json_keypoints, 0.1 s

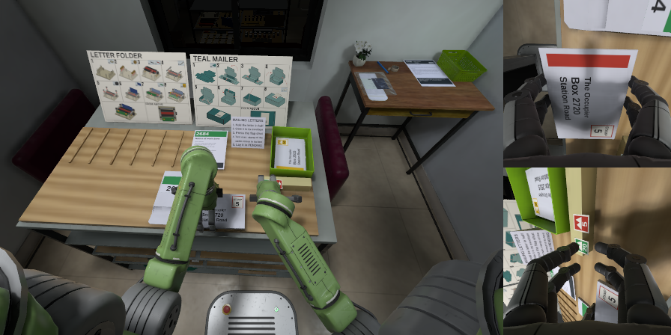R 457 -50 92, 64 0 -77, -77 0 -64, 22, tips 19 -19 147, 18 19 147, -18 19 147, -18 -19 146. L 396 135 67, 0 6 -100, 100 0 0, 115, tips 18 66 147, 18 -65 147, -18 -65 147, -18 66 147. Base. Head 0 55. Camera 104 -4 726, 57 0 -82, 0 -100 0
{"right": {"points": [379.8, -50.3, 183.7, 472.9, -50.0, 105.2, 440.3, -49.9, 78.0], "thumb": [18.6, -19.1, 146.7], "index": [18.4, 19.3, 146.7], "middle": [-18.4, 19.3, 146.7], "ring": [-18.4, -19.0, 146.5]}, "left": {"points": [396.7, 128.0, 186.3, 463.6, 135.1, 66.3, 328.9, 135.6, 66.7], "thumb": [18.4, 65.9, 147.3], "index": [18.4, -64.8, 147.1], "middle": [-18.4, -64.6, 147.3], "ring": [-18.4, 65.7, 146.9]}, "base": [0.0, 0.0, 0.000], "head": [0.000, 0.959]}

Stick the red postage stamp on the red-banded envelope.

{"right": {"points": [379.8, -49.4, 183.7, 472.9, -49.5, 105.1, 440.3, -49.5, 78.0], "index": [18.4, 19.4, 146.2], "middle": [-18.4, 19.3, 146.2], "ring": [-18.4, -18.6, 146.6]}, "left": {"points": [396.7, 128.9, 186.3, 456.3, 135.6, 66.3, 336.3, 136.1, 66.7], "thumb": [18.4, 53.2, 149.4], "index": [18.4, -41.0, 150.1], "middle": [-18.4, -41.7, 150.3], "ring": [-18.4, 41.4, 150.3]}, "base": [-3.7, -32.7, -0.046]}
